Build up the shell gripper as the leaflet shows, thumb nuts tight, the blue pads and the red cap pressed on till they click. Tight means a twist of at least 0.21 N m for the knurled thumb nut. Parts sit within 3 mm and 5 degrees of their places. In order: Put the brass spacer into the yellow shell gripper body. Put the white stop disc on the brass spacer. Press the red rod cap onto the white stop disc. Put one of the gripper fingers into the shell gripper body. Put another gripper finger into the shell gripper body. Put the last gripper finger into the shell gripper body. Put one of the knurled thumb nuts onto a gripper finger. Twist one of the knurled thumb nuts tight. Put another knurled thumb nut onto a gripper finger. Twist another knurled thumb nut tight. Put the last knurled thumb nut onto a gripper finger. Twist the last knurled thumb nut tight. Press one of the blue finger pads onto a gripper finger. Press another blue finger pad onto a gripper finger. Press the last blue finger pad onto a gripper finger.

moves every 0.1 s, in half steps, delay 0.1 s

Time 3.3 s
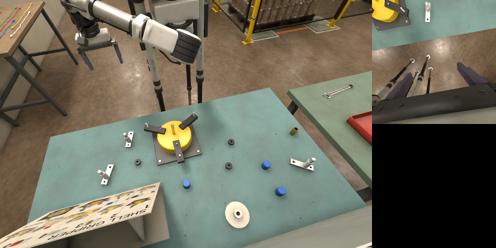C554 R413602405500600500405500469110e495573383

hold
R500494500
R500480500e500482500
R500464500e500464500
R500452502e500452500
R500450500e500452500
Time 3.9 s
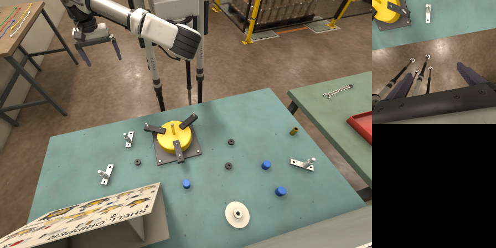C554 R413596405500600500405500469110e495570383

R500456500e500454500
R500470500e502466498
hold
hold
hold
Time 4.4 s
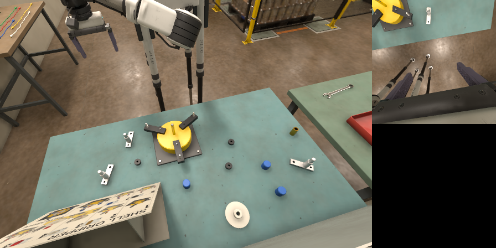C554 R413588405500600500405500469110e495560383

hold
hold
B501501499
B506507497
B514516493
B523526489
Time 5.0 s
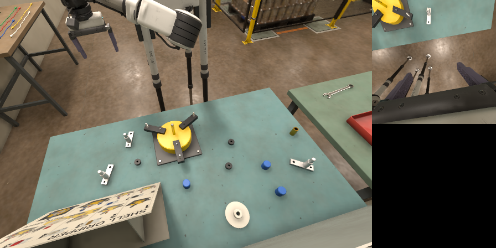C554 R413588405500600500405500470110e496560382

B529532485
B531534484
B529532485
B523526488
B515517492
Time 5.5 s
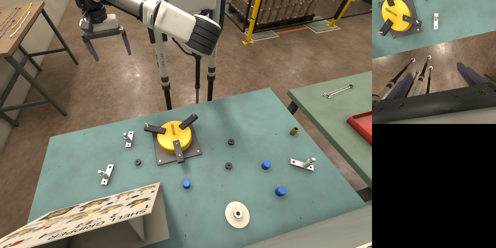C554 R428588398500600500403500475110e508560372

B507507496
hold
hold
hold
hold
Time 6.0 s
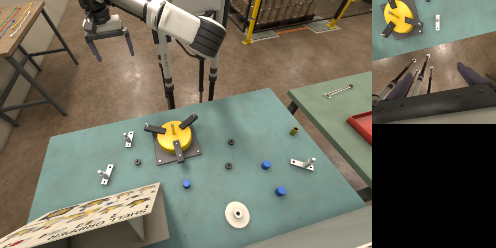C554 R430588397500600500403500476110e511560369

hold
hold
R525500495
R556502488
R589508481500498500500
R609512478500494500500e617518515
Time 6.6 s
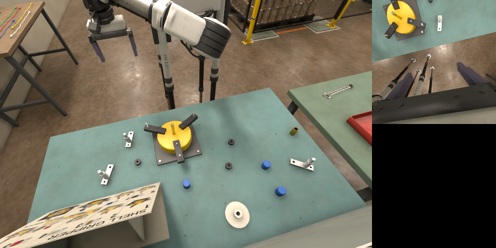C554 R435588396500600500403500476110e516561369

R621518475500492500500e637514531
R626522473500492500500e646512548
R628526474500492498500e647506568
R628528474500492498500e642510584
R625528475500492498500e632512597
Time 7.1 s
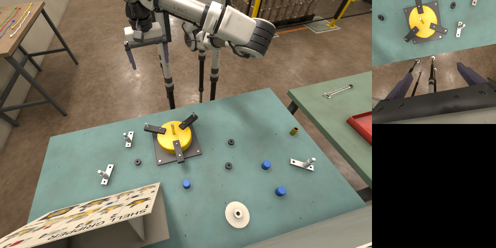C554 R466594390499600500405499470110e551566378

R625528475500492498460e621516606
R623530475500490498460e612510621
R623534475500490500460e594508631
R624534473500490500500e580508635
R624536473500492498460e563510628
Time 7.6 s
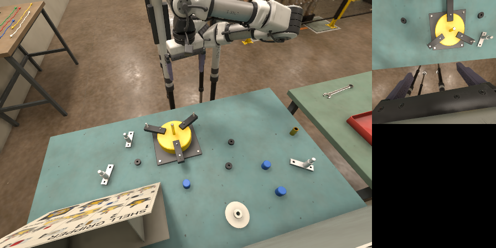C554 R498602383500600500407500462100e582569408

R623536475500492498460e545506624
R623538475500490498472e534514608
R623538475498490498500e523510601
R621540475498490498500e517512586
R621542475500490498500e515528566
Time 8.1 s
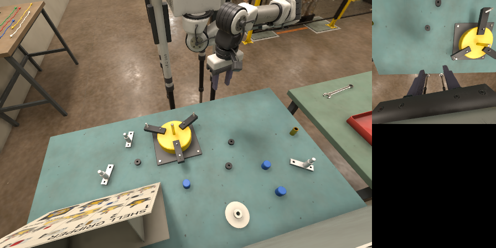C554 R530611376500600500411500455043e593573438

R619544475500490500500e508520555
R620546473500492498500e504506553
R619546475498492498500e502510536
R619548475498490498500
R620550473500490498500
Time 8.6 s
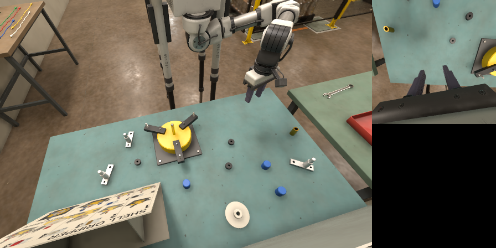C554 R561623370499600500415500448043e596577453

R618552473500492498500
R614554472500492498500
R613556474498492498500
R611558474498492498500
R608562473500494498500
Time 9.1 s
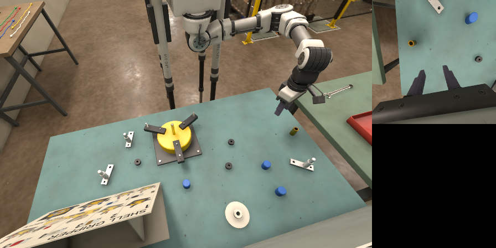C554 R592636364499600500419500441043e597586454

R597562474500496500500
R572556482
R546544487498498498500
R521524490
R505508494500500498500
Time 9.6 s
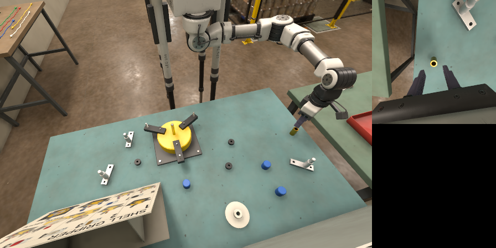C554 R614651359499600500421499439043e598594449

R498500496
R498500498
hold
hold
R496518500
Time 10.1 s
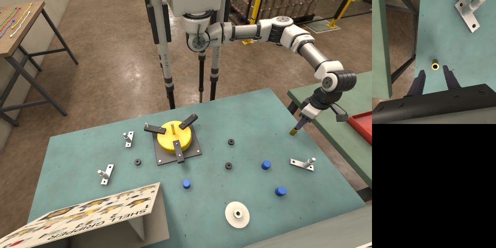C554 R615652359500600500421500439043e598595448

R492536499
R494550501
R498552502
R498548500
R500540500
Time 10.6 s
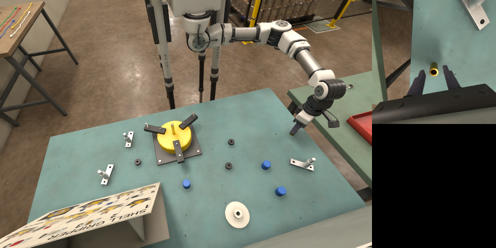C554 R614662359500600500421500439043e598599448

R500524500
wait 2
R500500500500500500460
R500500500500500500460
R500500500500500500460
hold
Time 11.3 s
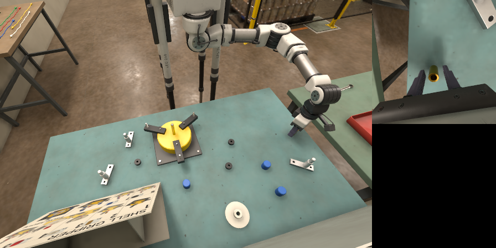C554 R614667359500600500421500439043e598602448

R500500500500500500460
hold
hold
hold
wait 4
R488478499
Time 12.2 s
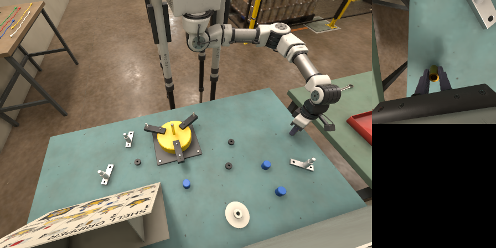C554 R614666359500600500421500439021e598602448

R472454499
R442436498
R414432495
R394434494
R386440494
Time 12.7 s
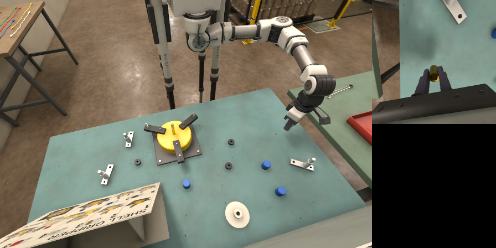C554 R600653358500600500421500438021e598596449

R380448493
R378452493
R376456493
R376460495
R374464494
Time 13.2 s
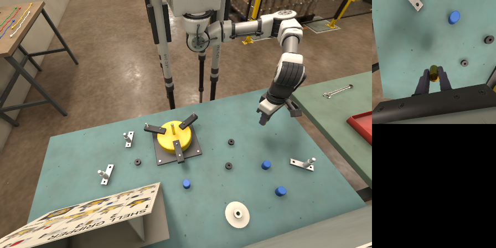C554 R569641357501600500421501439021e597587444

R374464492
R374468492498500502500
R374470492
R372474494
R372474494
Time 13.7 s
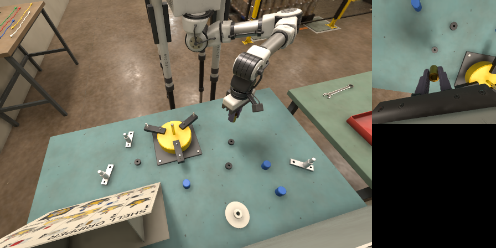C554 R536632355500600499421500438021e593580428

R372478494
R372480492
R370484492
R372488494
R376496495
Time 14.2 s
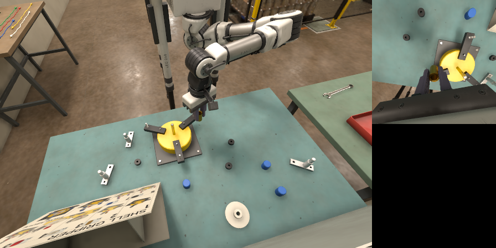C554 R503627354500600500421500438021e581572405

R384504495
R410514496
R442520498
R474514497
hold
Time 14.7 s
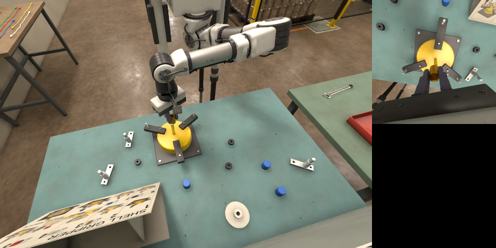C554 R479630353500600500421500438021e564569387

R500500500
hold
hold
R500506500
R498512502
R498516502
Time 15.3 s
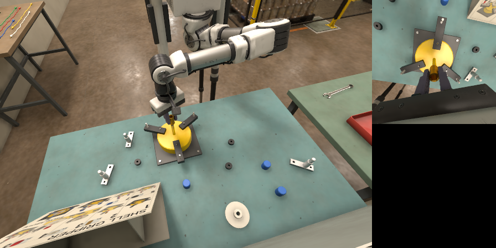C554 R479631353500600500421500438021e564570386

R500516500
R500524500
R500534500
R500546502
R500552500
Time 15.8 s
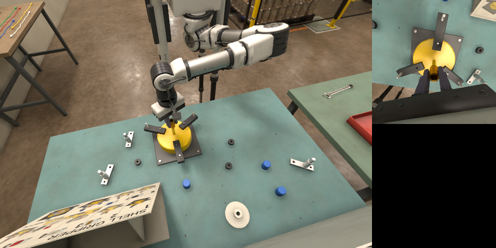C554 R479638353500600500421500438021e564572385

R500556500
R500554502
R500540502
R500524502
R500510502
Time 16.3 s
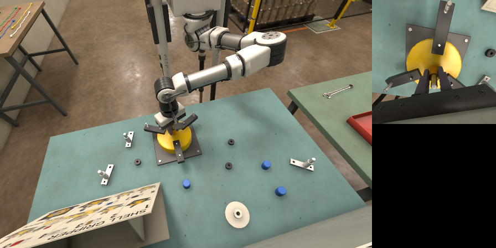C554 R479651353500600499421500438021e564578382

R500504502
hold
hold
R500502502502500500514
R500500502
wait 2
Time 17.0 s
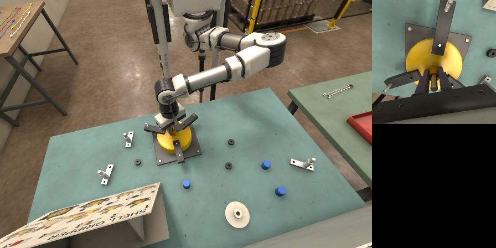C554 R479651353500600500421500438021e564579382

hold
hold
hold
hold
R500474498
R500446496
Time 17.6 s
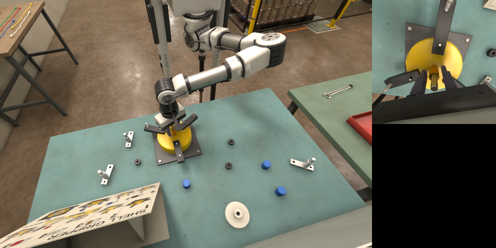C554 R479651353500600500421500438035e564579382

R509424489
R519418474
R542434444
R563462416
R577488400
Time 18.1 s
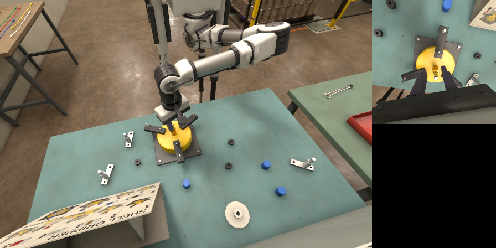C554 R485633345500600500421500438035e565572386

R580504396500500500515
R580516398
R578524398498500498500
R578530398
R578534398
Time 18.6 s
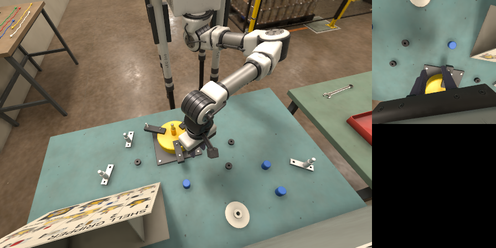C554 R505635318500600501421500439040e567578385

R575538400
R575542402
R573546403
R573552405
R566558411
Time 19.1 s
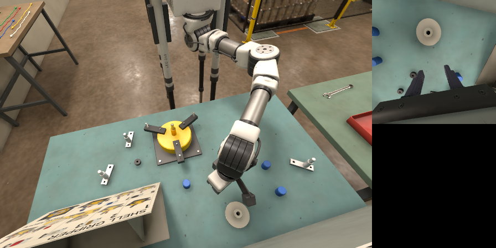C554 R524645293499600501421500438050e560586377

R561560418
R543556440498500498500
R526548463
R512530481
R505512490
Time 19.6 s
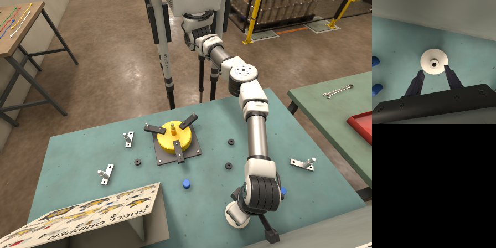C554 R536659277499600500421500438050e543597367

hold
hold
hold
hold
R498518500
R498534500
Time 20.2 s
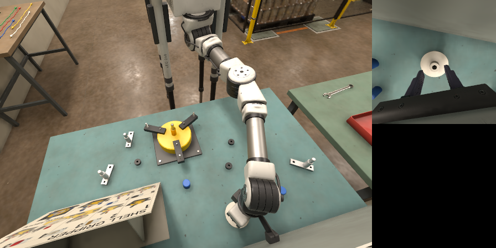C554 R536660276500600500421500438050e542598367

R498542500
R498536498
R498524498
hold
R502500500
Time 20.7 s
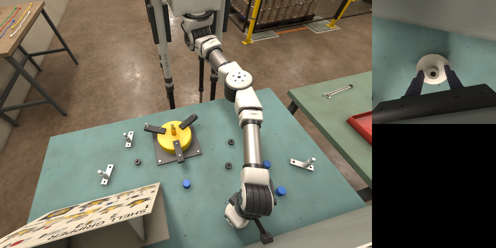C554 R536668276500600500421500438050e540602366

R502498500500500500460
R500498500500500500460
R498500500500500500460
R500500500500500500460
R502500500500500500471
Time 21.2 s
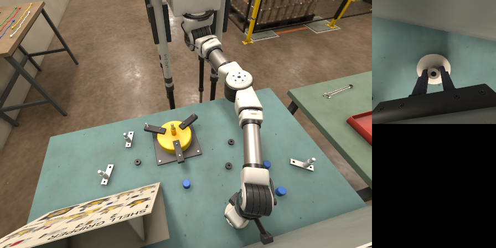C554 R536668276500600500421500438027e540602366

hold
hold
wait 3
R493476509
R484450520
R467426543
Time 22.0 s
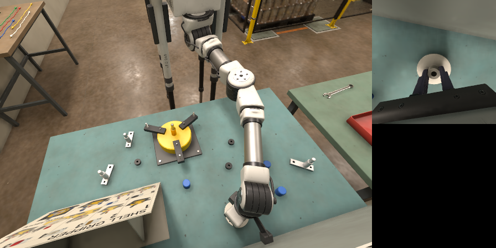C554 R535665277500600500421500438027e542601367

R451418565
R439420582
R432428591
R427438597
R425442598
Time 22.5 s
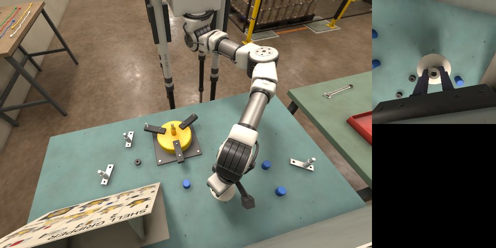C554 R521646296501600499421500438027e559588377

R423448600504500502500
R423452600
R422456602502500502500
R420460604
R418466606
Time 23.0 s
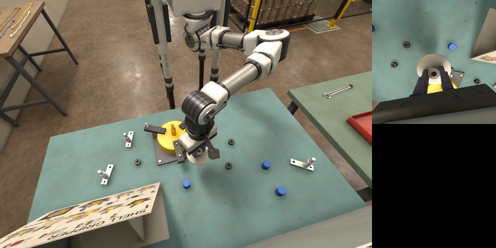C554 R502633323500600500421500438027e566578385

R418474604
R420484604
R425494598
R441508576502500502500
R460520550
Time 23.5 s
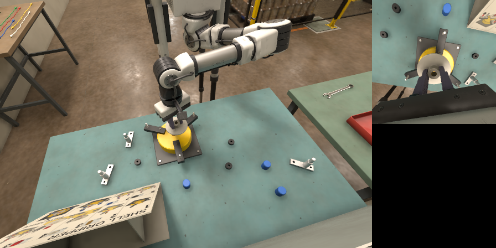C554 R482629349500600500421500438027e565571387

R479516524
hold
R498500500
hold
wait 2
R500508500
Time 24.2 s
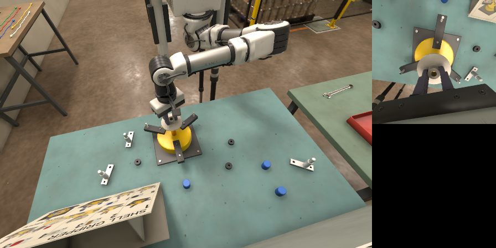C554 R479632353500600501421500438027e564571385

R498518498
R498520498
R500520500e496502498
R500528502
R500540500
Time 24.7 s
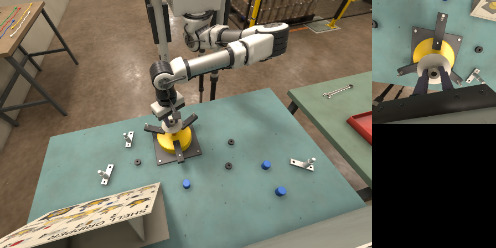C554 R479636353500600501421500438027e563572385

R500538500
R500526500
R500512500
R500504500
hold
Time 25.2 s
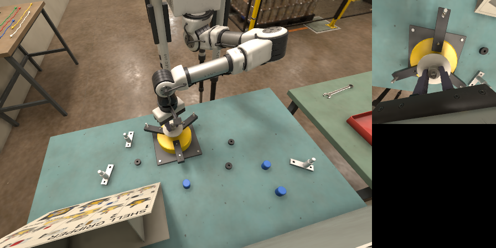C554 R479643353499600501421500438027e564575384

hold
R500502500502500500515
R500500500
hold
hold
hold
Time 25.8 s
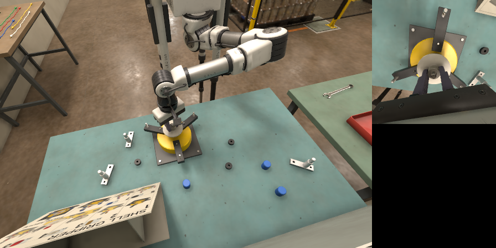C554 R479643353500600501421501438029e563575383

hold
hold
hold
R501474494
R502450480498496502500
R503446438491478507500
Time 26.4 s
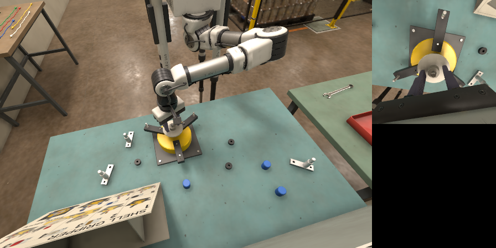C554 R479639352499600501421500438042e563575384

R505462396482458514500
R504486370477440524500
R505508360476432532490
R505524358478428538500
R505534360479426542500
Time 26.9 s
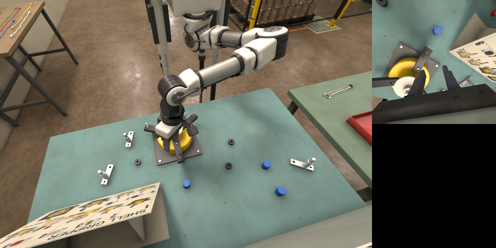C554 R480634323484597482459477412042e564575384

R505540362481426548500
R505542364484428553500
R505546366488432557500
R504550368490436559500
R504554372493440564500
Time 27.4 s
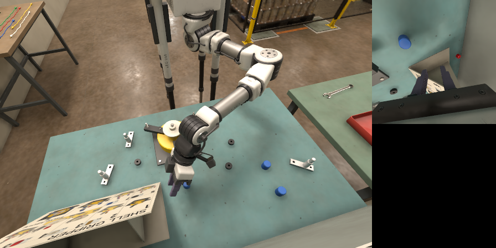C554 R481644288464581454532465412032e565592381

R504554374495446564500
R504558374499452564500
R499558377499458560500
R478556389499470542500
R452546404500484522500
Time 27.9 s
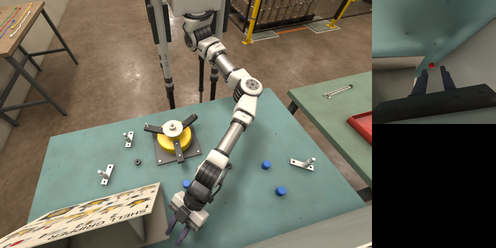C554 R481658255451558435578496437032e554617375

R439530435
R444516464498498502500
R466504484
hold
hold
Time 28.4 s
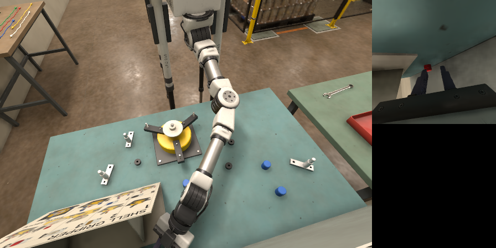C554 R470664243450554433580500440032e532622366

hold
R486498500
R472498501
R464502496
R469508489
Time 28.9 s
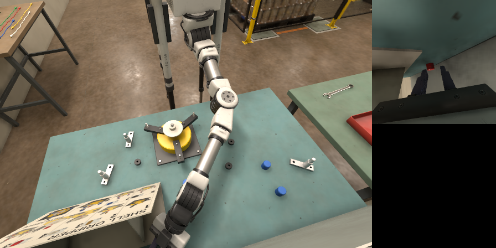C554 R466663243450554432580500440032e530622366

R474514483
R480516482
R489512489
R496504496
hold
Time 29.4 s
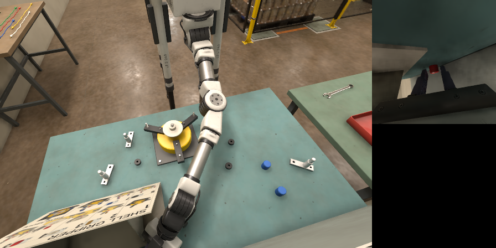C554 R461666239450554433580500440032e520622364

R498500500500500500468
hold
hold
hold
hold
hold
